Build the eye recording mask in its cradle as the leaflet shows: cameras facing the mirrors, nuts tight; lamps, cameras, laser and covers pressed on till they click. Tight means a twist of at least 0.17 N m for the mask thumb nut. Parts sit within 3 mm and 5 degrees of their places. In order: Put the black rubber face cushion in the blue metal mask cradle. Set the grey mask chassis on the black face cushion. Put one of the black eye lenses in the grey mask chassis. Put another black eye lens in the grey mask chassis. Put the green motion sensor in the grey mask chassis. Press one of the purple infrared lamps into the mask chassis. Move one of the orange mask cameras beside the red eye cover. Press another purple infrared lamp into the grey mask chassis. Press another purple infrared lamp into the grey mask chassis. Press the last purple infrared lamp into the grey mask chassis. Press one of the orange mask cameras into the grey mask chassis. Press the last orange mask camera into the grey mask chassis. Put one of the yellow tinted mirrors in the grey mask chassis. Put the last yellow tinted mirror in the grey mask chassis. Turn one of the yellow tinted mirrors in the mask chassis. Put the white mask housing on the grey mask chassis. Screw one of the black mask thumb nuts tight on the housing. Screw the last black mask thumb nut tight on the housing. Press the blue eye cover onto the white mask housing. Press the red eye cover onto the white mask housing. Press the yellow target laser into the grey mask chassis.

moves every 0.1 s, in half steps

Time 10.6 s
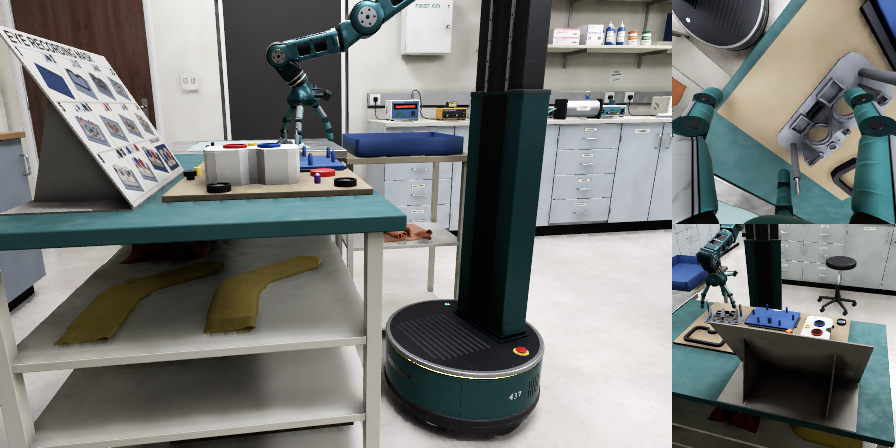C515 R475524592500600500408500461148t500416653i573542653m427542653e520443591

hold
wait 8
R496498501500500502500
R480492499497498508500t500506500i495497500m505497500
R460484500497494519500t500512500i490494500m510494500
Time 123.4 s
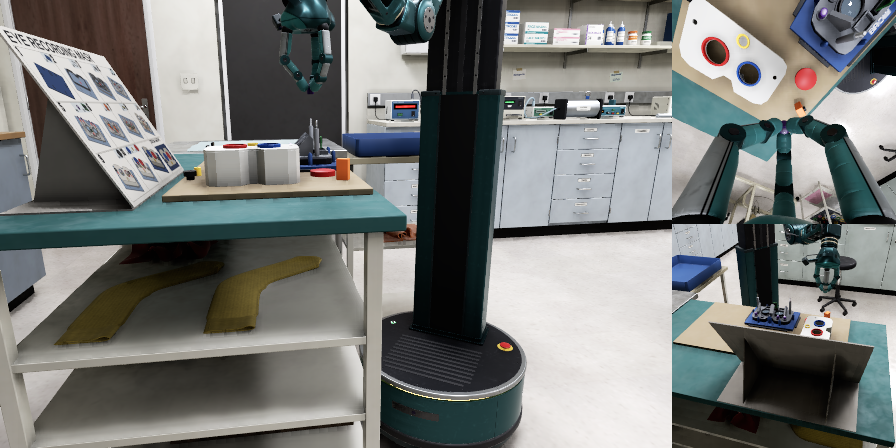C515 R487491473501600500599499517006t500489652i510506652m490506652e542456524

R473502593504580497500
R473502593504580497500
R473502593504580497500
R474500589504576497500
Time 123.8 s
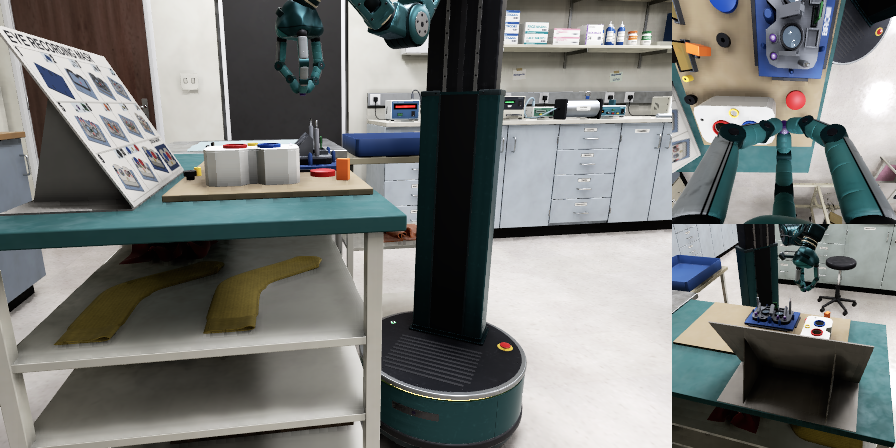C515 R482491492503600500592497460006t500489652i510506652m490506652e539457529

R477500578504566497500
R481500565504556499500
R485500553503546504500
R488500542499538508500
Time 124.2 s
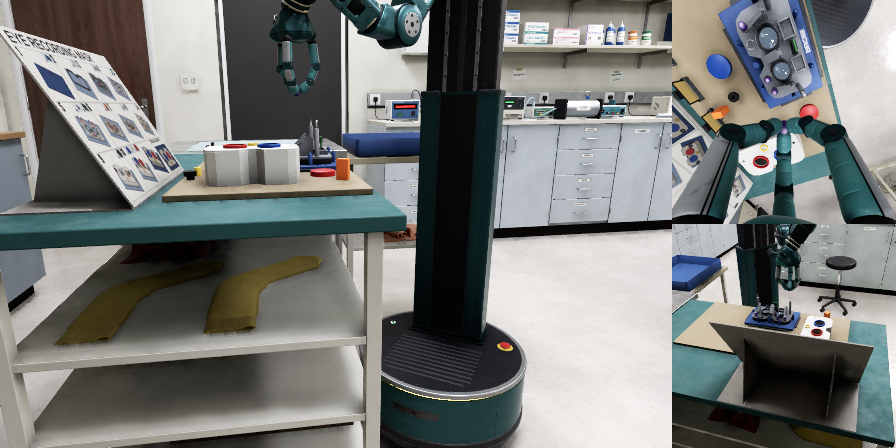C515 R478491506502600499568498426006t500489652i510506652m490506652e536457532

R490502542494536517500
R490502546491538523500
R490500556484546531500
R487500565475552534500
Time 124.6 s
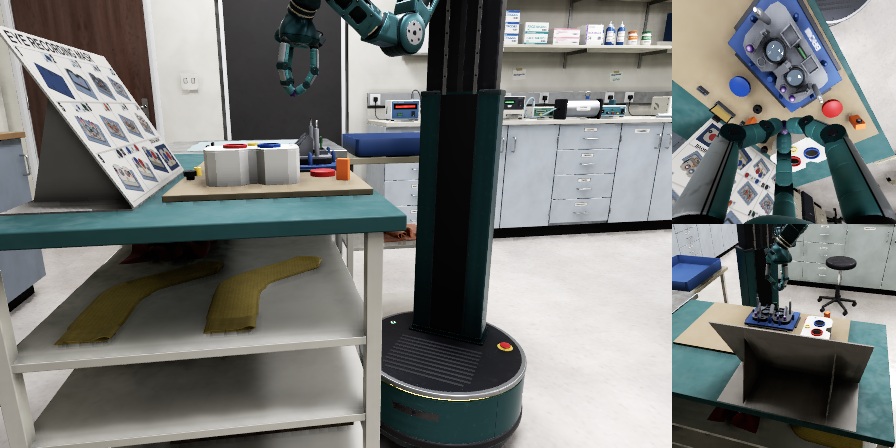C515 R475491516485599494543501410006t500489652i510506652m490506652e540461539

R485500567470552533500
R487502563471548526500
R487506552476540516500
R490510542481532507500
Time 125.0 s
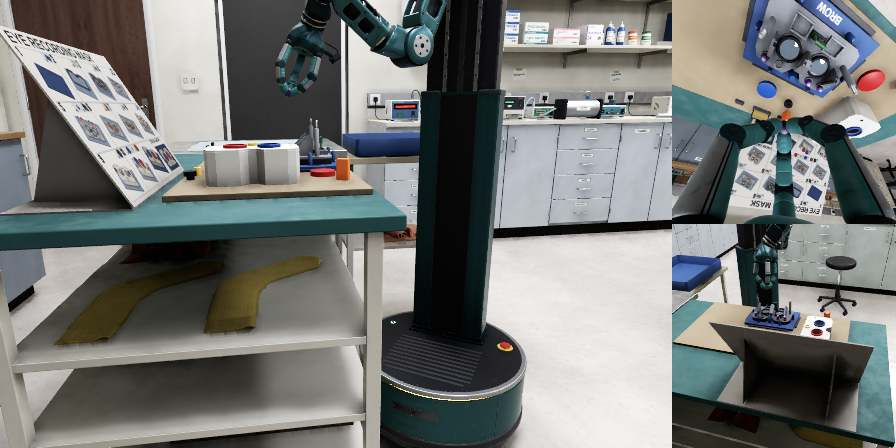C515 R472491529463591483511487402006t500489652i510506652m490506652e546467549

R490518530488524500500
R493528519493518495500
R495538511498510488500
R497546505503502481500
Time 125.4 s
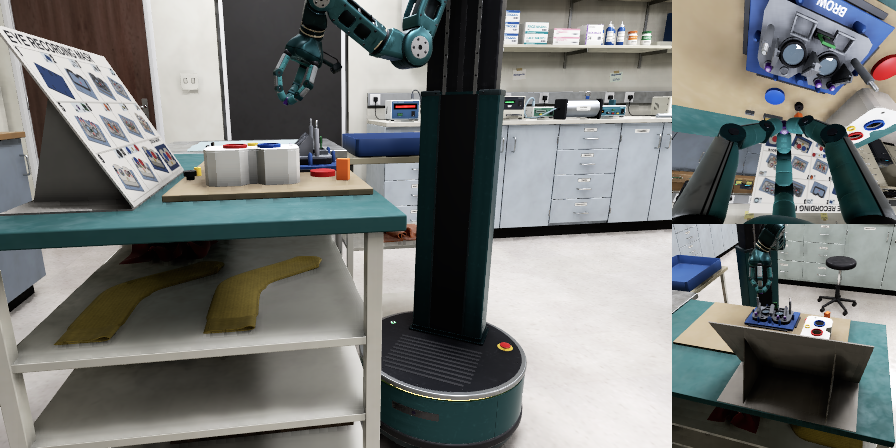C515 R470497533463592483497480402006t500489652i510506652m490506652e546467551

R498554500506500473500
R496562499511500466500i483489489
R494568499517500461500
R493570497520498459500
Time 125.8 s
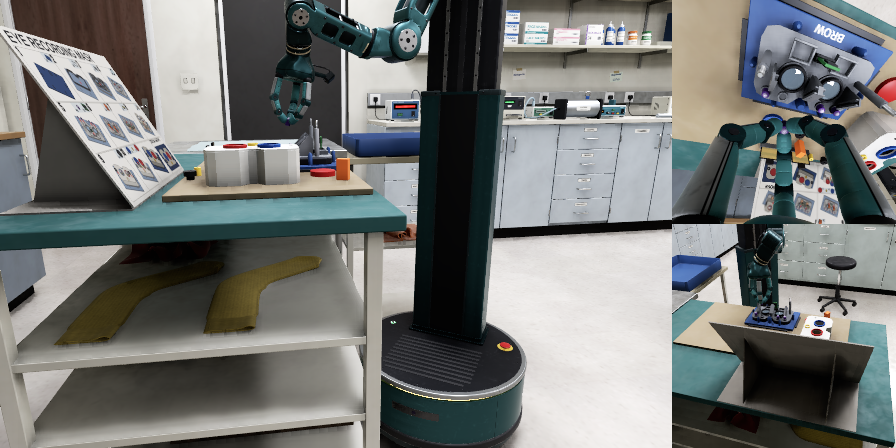C515 R470510534486598490493489401006t500489652i510506652m490506652e537462548

R495554497519500463500
R500536498516500469500
R502518500510500482500
Ri483489488m517490489
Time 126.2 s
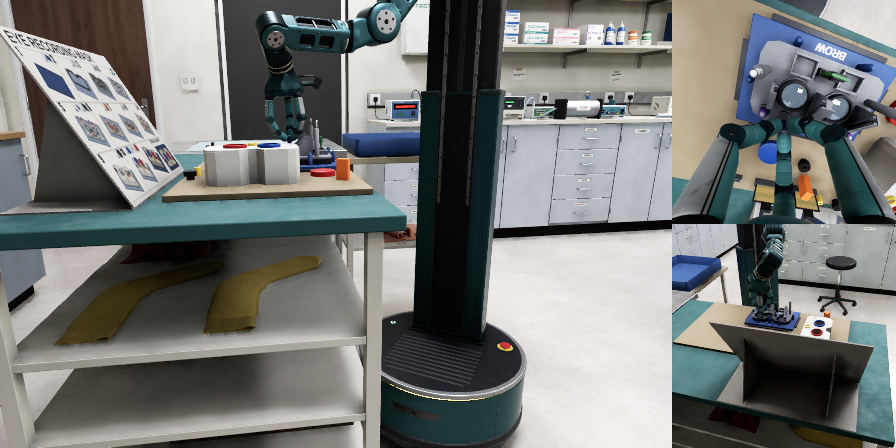C515 R470519533508600501493502400006t500489652i510506652m490506652e524453542

hold
Ri483489488
Ri483489489
R500510500498500500500i483489489
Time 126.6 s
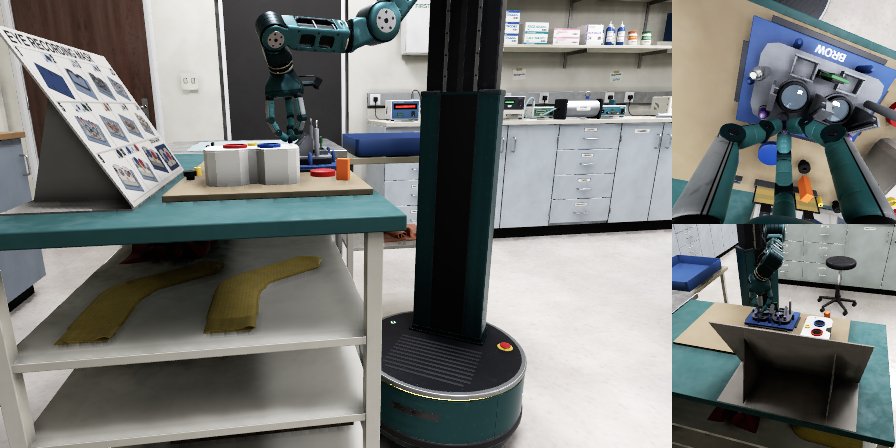C515 R470519533508600501493502400006t500489652i510506651m490506652e524453542

R500520500i483489489
R502524502i483489489
R500522502i483489489
R500514500i483489489
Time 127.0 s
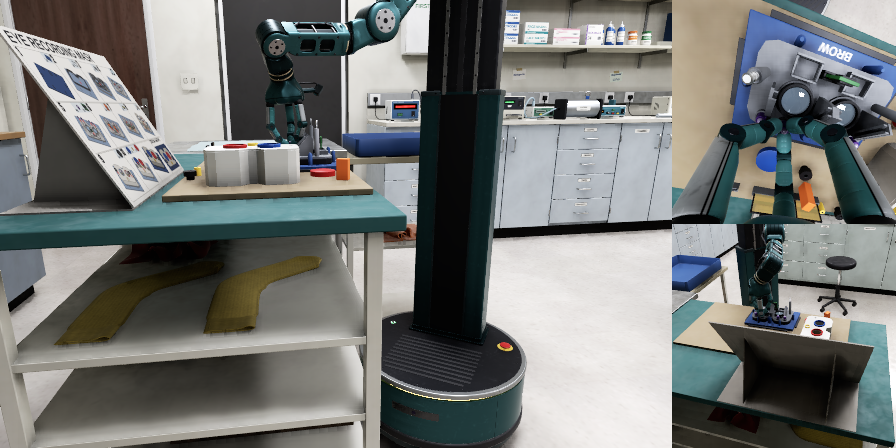C515 R470523534508600500493501400006t500489652i510506652m490506652e524453542

Ri483489489
Ri483489489
Ri483489489
Ri483489489
R500506500i483489489
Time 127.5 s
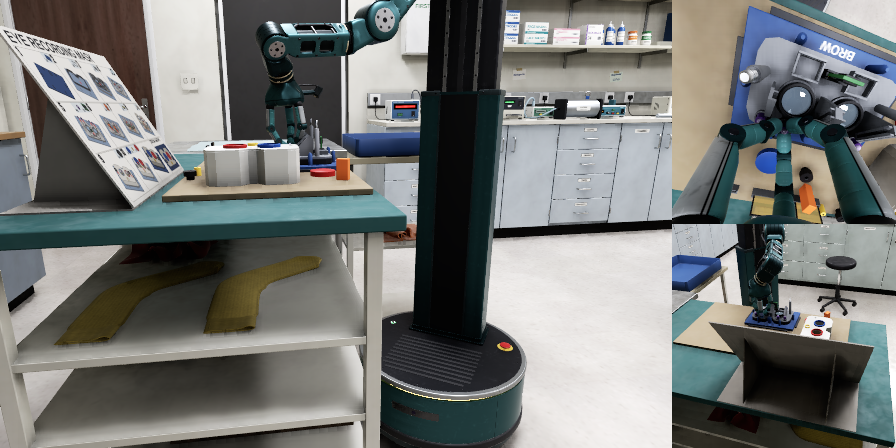C515 R470524534507600500493501400006t500489652i510506652m490506652e524453542

R500512500i483489489
R502516500i483489489
R502520500t500513493i483488489
R502522500i483488489
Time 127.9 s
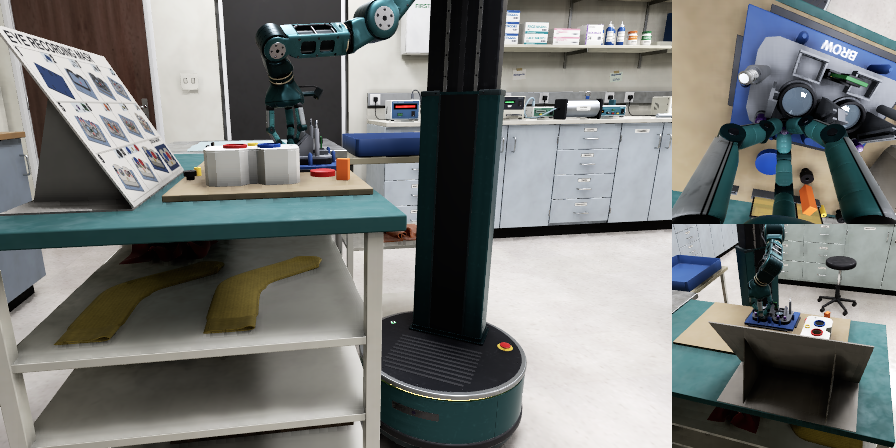C515 R470524534507600500493500400006t500489651i510506651m491505651e523452541

R502518500
R502512500
R502504500
R502498500
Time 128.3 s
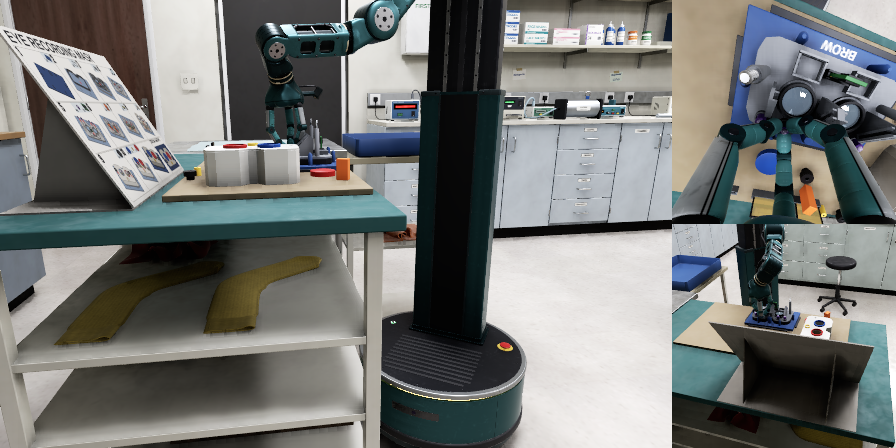C515 R470524534508600500493501400006t500489651i510506652m491505651e523453542

R502496500
R502496500
hold
hold
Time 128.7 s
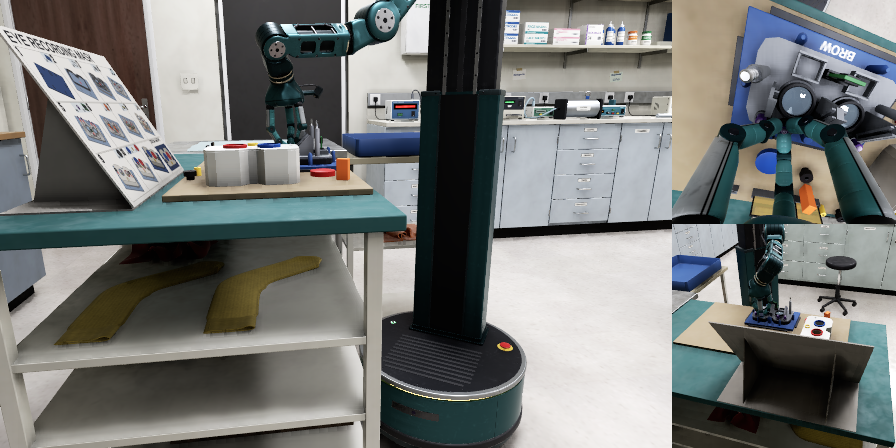C515 R470524534507600500493501400006t500489652i510506652m491505652e524453542

hold
Rt500511494i486492491m514492491
Rt500504498i494497497m506497497
Rt500499500i501500500m499500500
Rt500499500
Rt500499500i502501500m498501500
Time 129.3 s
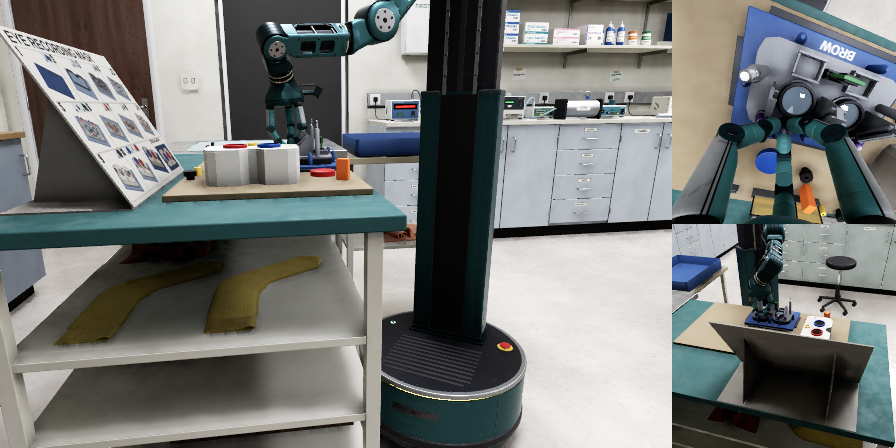C515 R470524533507600500493501400009t500487652i511506652m489506652e524453542

Rt500499500
Ri502501500
Rt500499499i502501500
Ri503502500
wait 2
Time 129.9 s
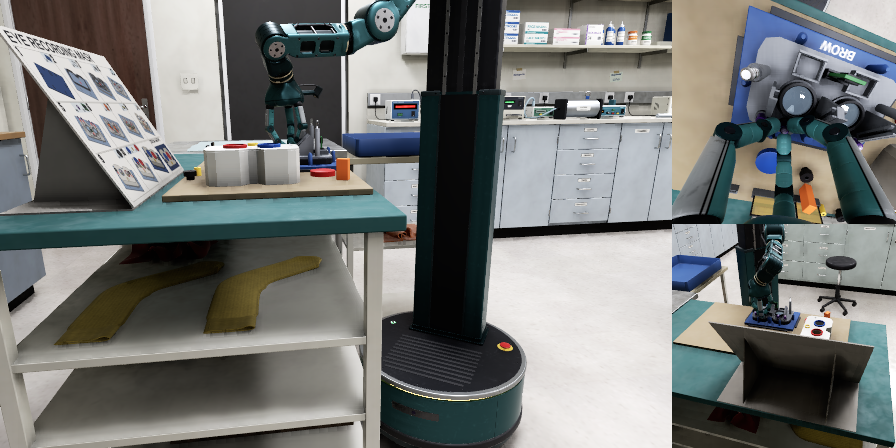C515 R470524534508600500493501400011t500486651i511507651m488507652e524453542

Rt500498501i503502501
hold
R502498500
R502486500i504502502
R502470498t500495501i506503502m498501500
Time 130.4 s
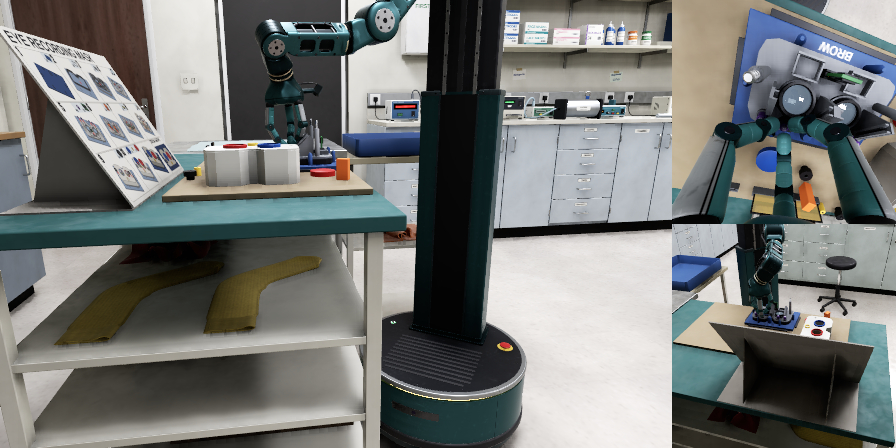C515 R470522534508600500493501400013t500485652i513508652m488507652e524453542

R491458491499494504500t500490501i511507501m492505500
R482452484495486509500t500489500i510506500m489506500
R480446460492470513500t500492501i507504500
R487442435490454514500t500496500
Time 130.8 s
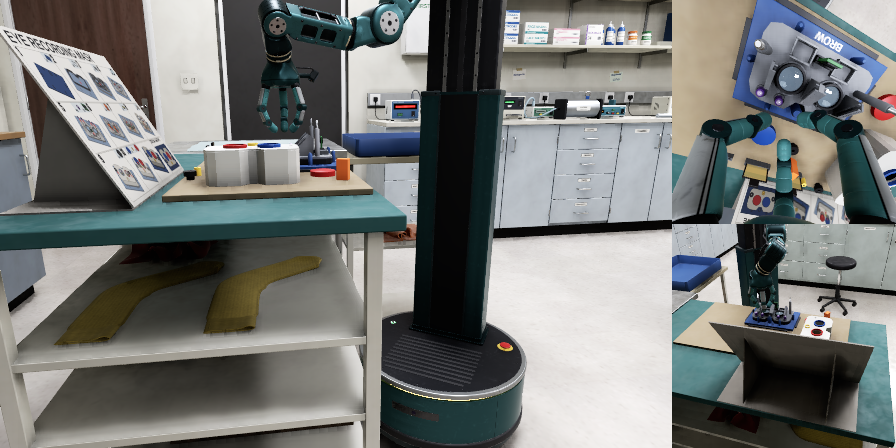C515 R467511528501600497508497400035t500474652i523513653m478512652e526455541

R505446408490436512500
R526458389491424509500m498501501
R550474382495418507500
R562486382499416504500
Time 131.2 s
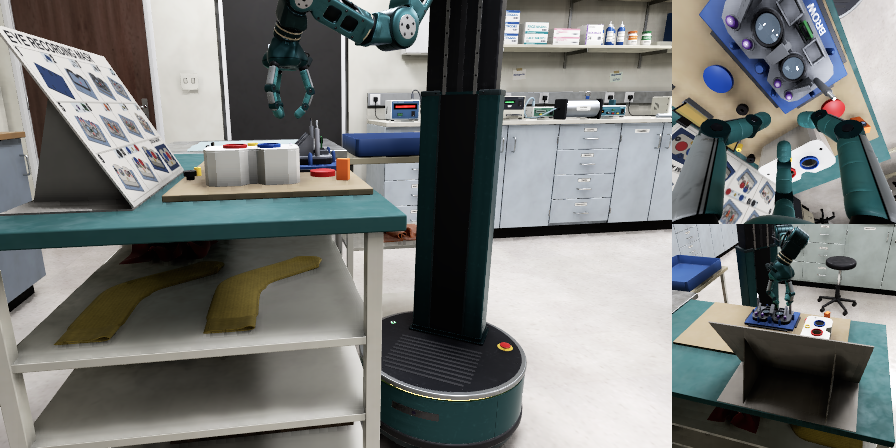C515 R473503505499600492559494420038t500473652i524514653m476514653e534458535

R571500389502418502500
R575508392504418501500
R582518399504420501500
R587526405505424503500
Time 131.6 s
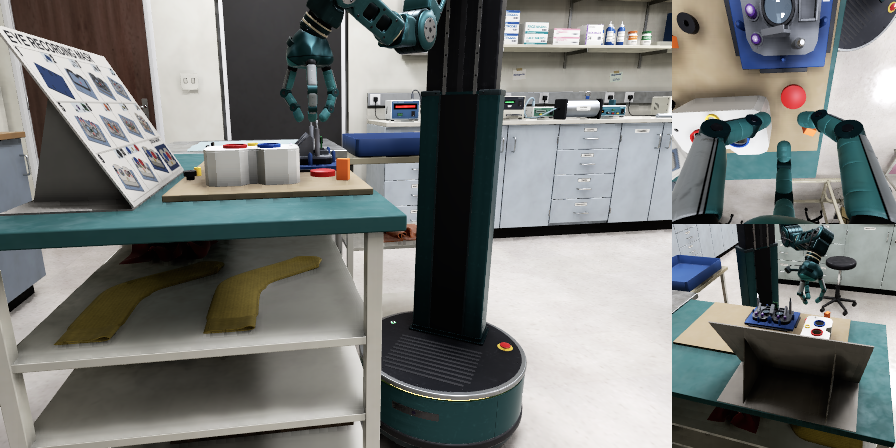C515 R489506482502600496594497466038t500473652i524514653m476514653e545460530

R583536419507432503500
R573544435507444503500
R550546456502462502500
R529544478500478500500
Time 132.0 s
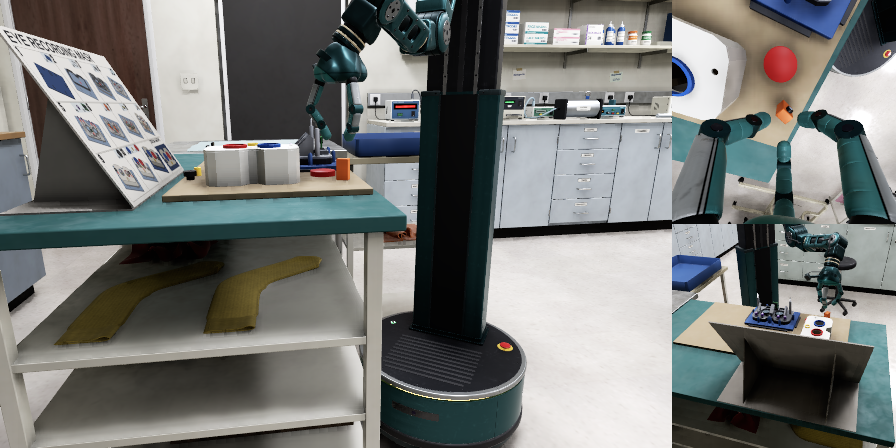C515 R503515470500600500600500502038t500473652i524514653m476514653e553462528

R511530492500490500500
R504512497
hold
hold
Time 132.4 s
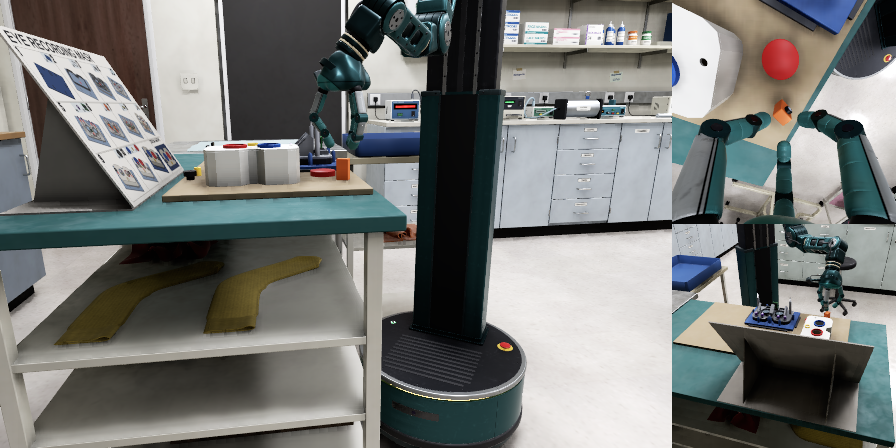C515 R504517470500600500600500505038t500473652i524514653m476514653e554462528

R500524500498502500500
R500546500498504500500
R498548500
R498534498
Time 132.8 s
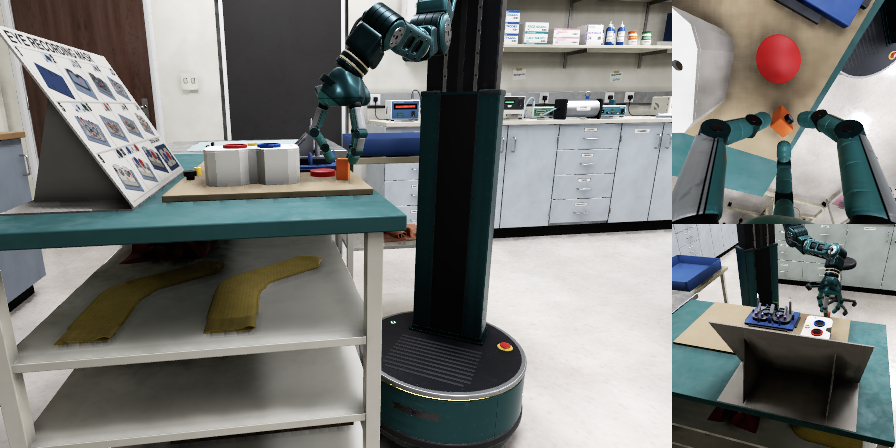C515 R503525470500600500600500503038t500473652i524514653m476514653e554462528

R500518500
hold
R500500500
R500500500t500502501i497498500m503498500
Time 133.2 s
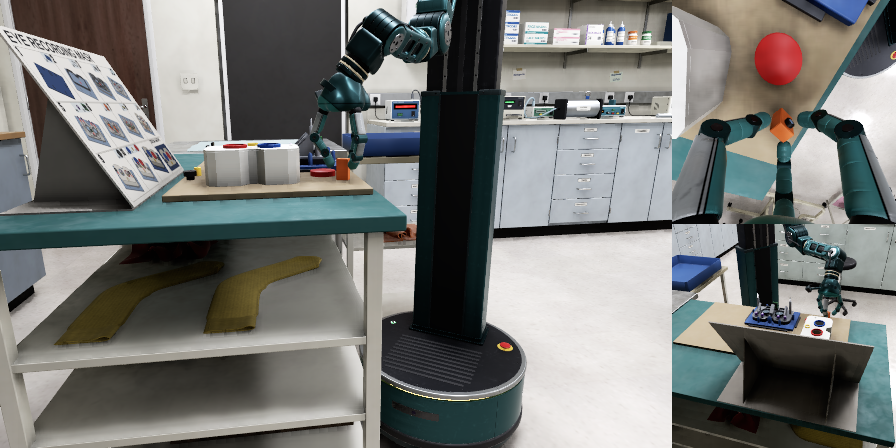C515 R504527470500600500600500503038t500473652i524514653m476514653e553462528

Rt500508501i492496500m508495500
Rt500509500
Rt500505498i493496497m507496497
Rt500509495i487493493m513492493
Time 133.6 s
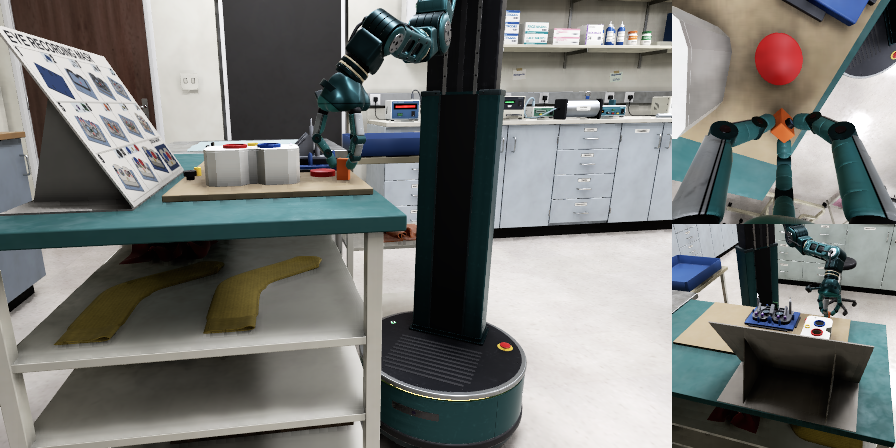C515 R503527470500600500600500503026t500479653i518510653m482511653e553462528

Rt500514493i481489489m520489489
Rt500515493m519489489
hold
hold
R500474500
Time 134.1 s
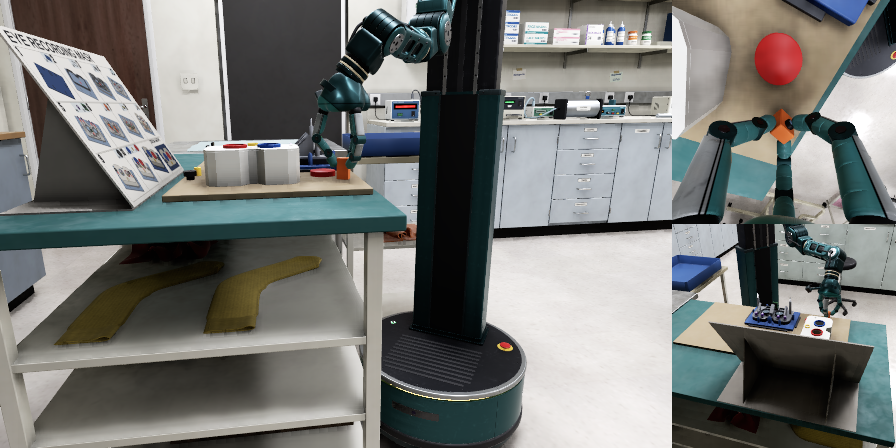C515 R504527470500600500600500503023t500480652i517510652m482510652e553462528

R500446500
R500414498498500498500
R499394494493504497500
R501384482479520493500
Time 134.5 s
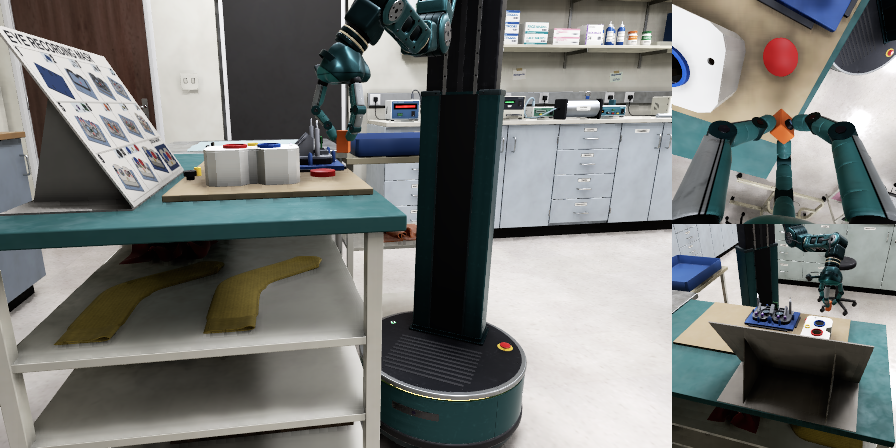C515 R503511469500600497600500502023t500480652i517510652m482510652e553462528

R502386471462534487500
R501400467452546479500
R499416468450554473500
R496426472449558471500
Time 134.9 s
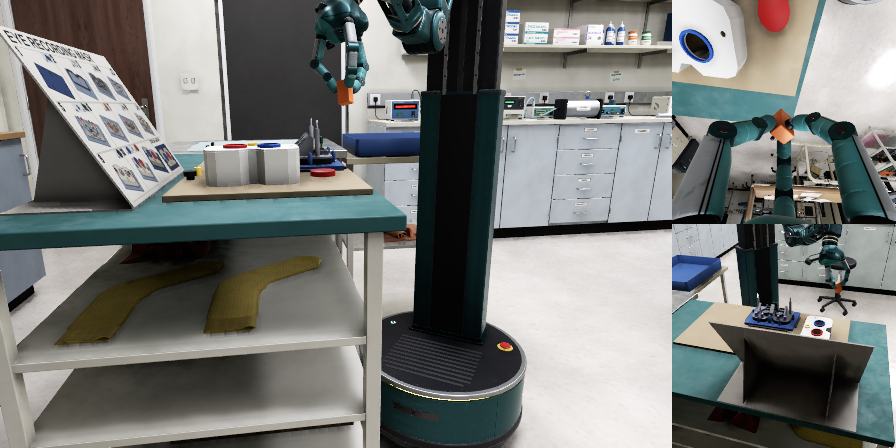C515 R504489462507593465595483474023t500480652i517510652m482510652e550461527

R490432475452558473500
R483438480456558472500
R480440485455556470500
R473444492457556470500
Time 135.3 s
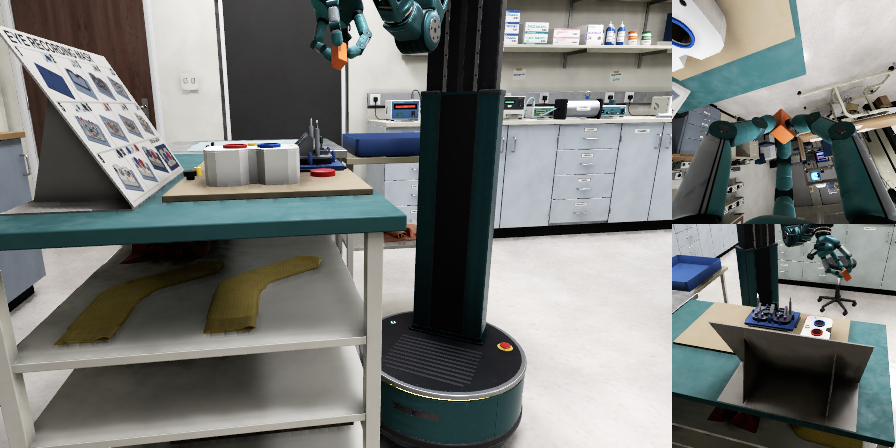C515 R501475456502575433572452449023t500480652i517510652m482510652e546460529

R467448497461556469500
R464450501463556471500
R460452506465554471500
R459460512467552470500
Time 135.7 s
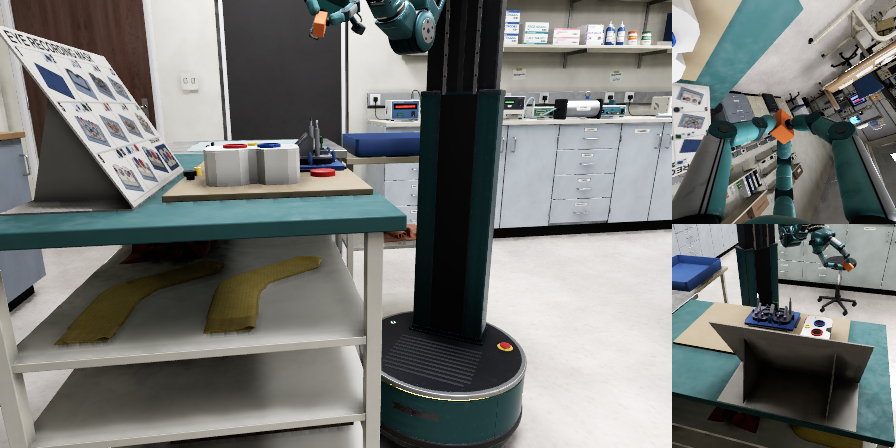C515 R493464456485555418536426444023t500480652i517510652m482510652e544460531

R458462514468552472500
R458468520470550472500
R457470524472548472500
R455476527472548472500
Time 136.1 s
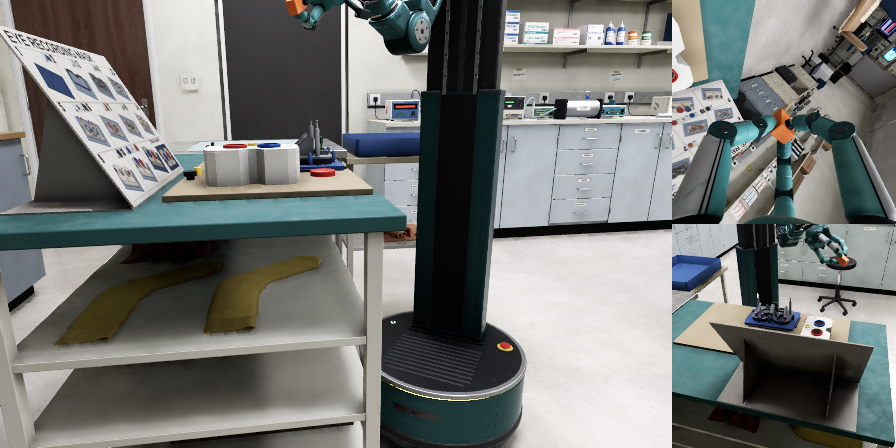C515 R484457460464542417500411455023t500480652i517510652m482510652e541460534

R458478528472548472500
R460484534473548470500
R463488536475548469500
R463494540475546469500
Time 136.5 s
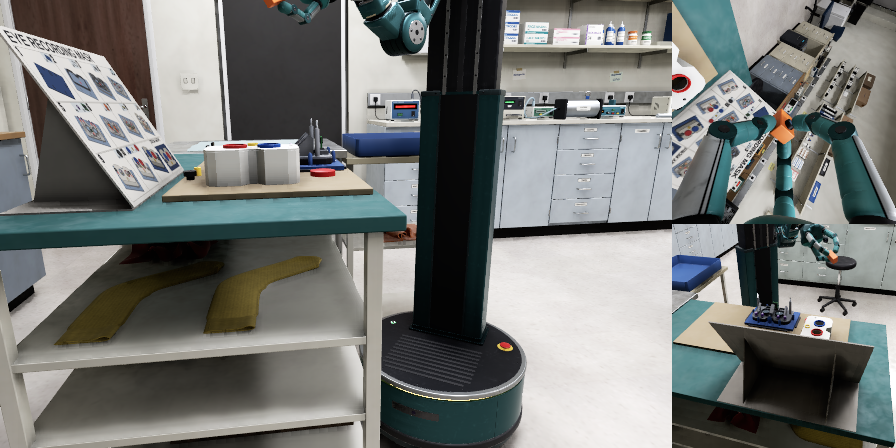C515 R475453467444536425468407479023t500480652i517510652m482510652e539460536

R466498541475546467500
R468504545477546465500
R472508546479548465500
R477514548478548463500
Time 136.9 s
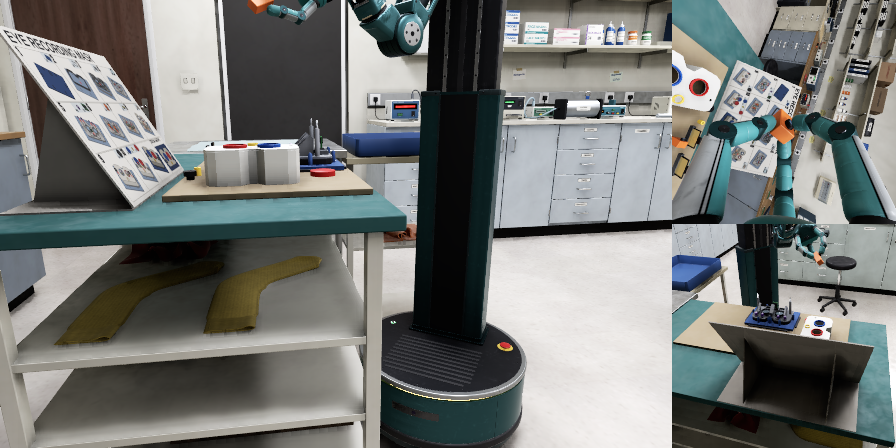C515 R468453477430540440445417509023t500480652i517510652m482510652e538461540

R481518549478548461500
R487526550480548456500
R492532554481550454500t500513494m519488489
R500542557483550450500
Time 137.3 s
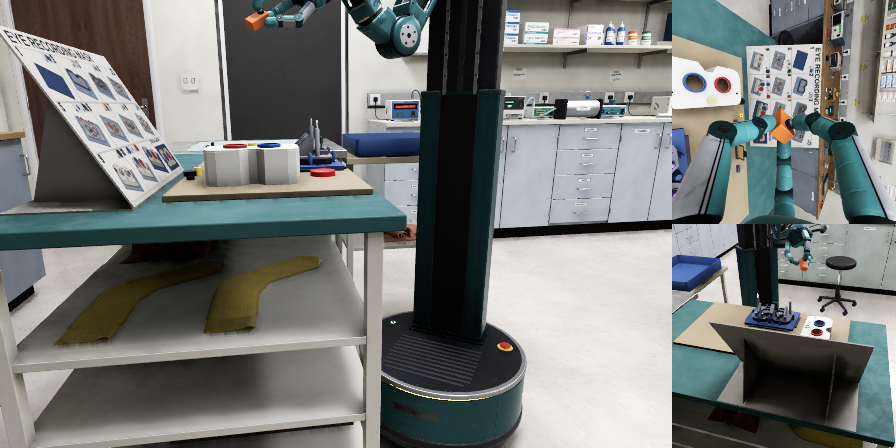C515 R465459488427555459432440542023t500480652i517510652m482510652e537461543

R508548555484550446500
R518554556486550443500
R526558557489552441500
R537566557493550438500
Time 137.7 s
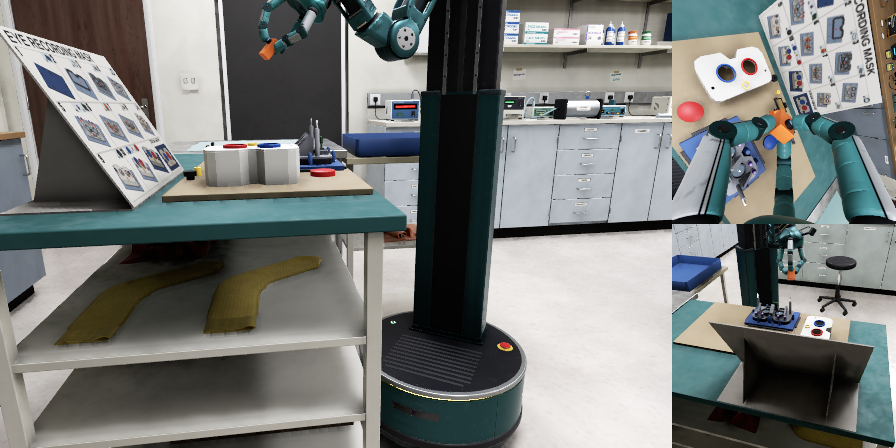C515 R468471500442578477436474572023t500480652i517510652m483510652e537463547

R546574556497548436500
R559584556505544435500
R565590555509536436500
R564594551512522446500
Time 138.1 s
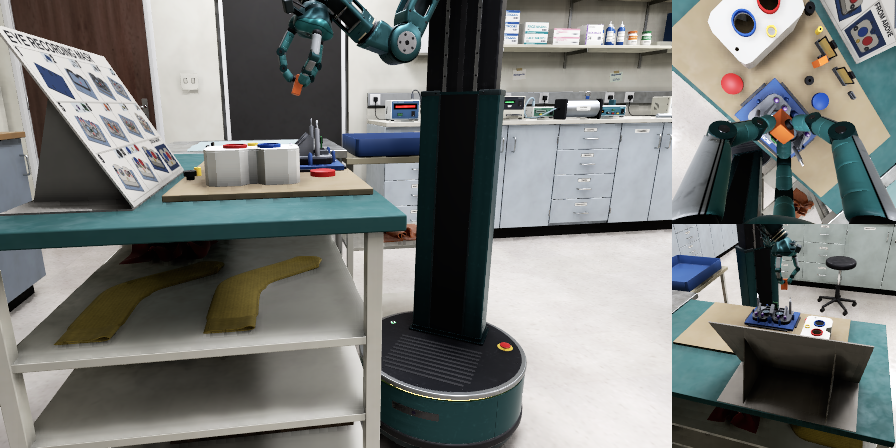C515 R481488513479597491456499590023t500480652i517510652m483510652e540465552

R557592544514510460500
R541584530513500476500
R523576517508496489500
R509568507503498495500
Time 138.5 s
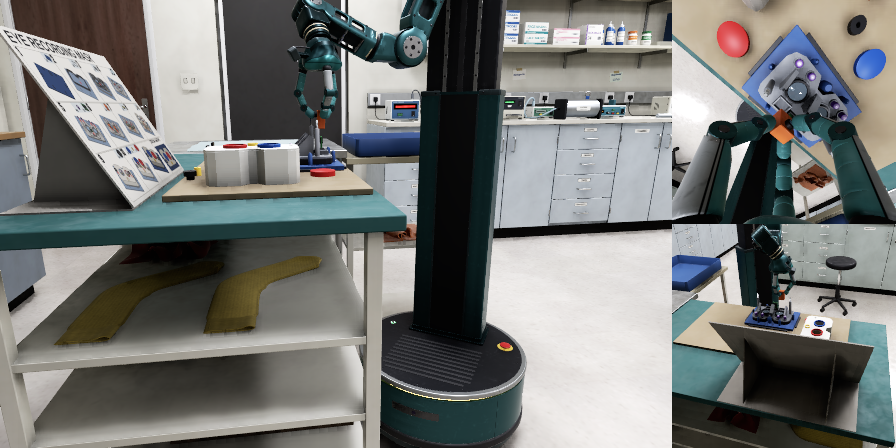C515 R491507520499600500458500591023t500480652i517510652m483510652e544467555

R502558502
R500536500m519488489
R500514500m519488489
Rm519488489
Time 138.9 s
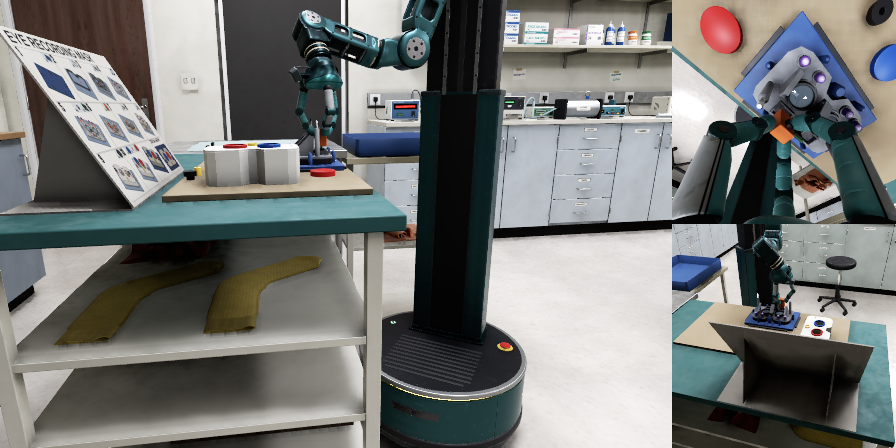C515 R491515520500600500458500591023t500480652i517510652m482510652e546467555

Rm519487489
R500500500m519487489
R500510500502498500500m519487489
R500522500m519487489
R500524498500498500500m519487489
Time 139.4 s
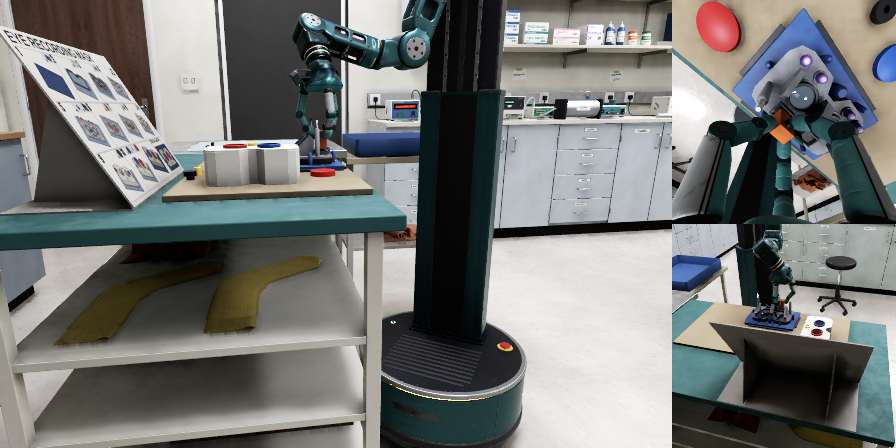C515 R491517520500600501458499591023t500480652i517510652m483510652e546467555

R500522498m519487489
R500516500m519487489
Rt500512495m519487489
Rm519487489
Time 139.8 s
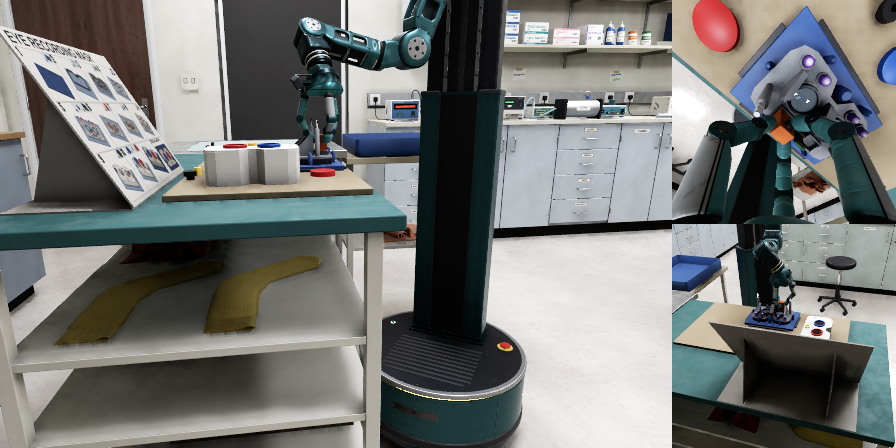C515 R491519520500600500457500590023t500480651i517510651m482510652e546467555

Rm519487489
Rm519487489
R500516500m519487489
R500524500m519487489
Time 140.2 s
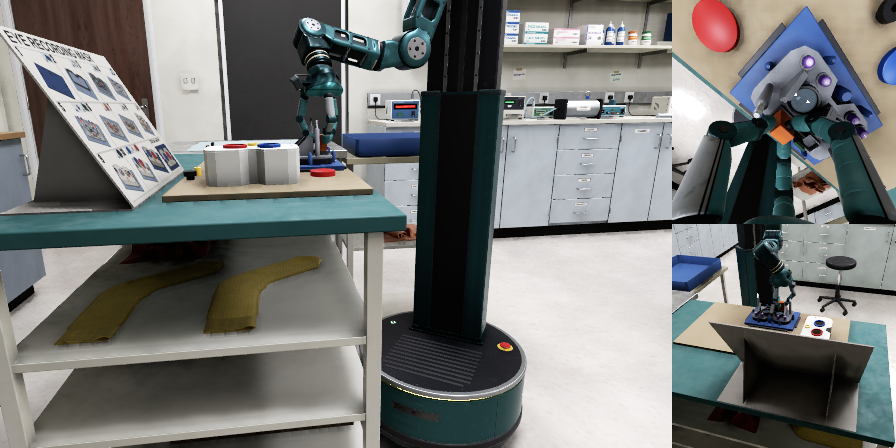C515 R491519520500600500457500590023t500480651i517510651m482510652e546467555

Ri483491491m519487489
Ri483491491m519487489
R500510500t500514494i482490491m519489490
R500506500
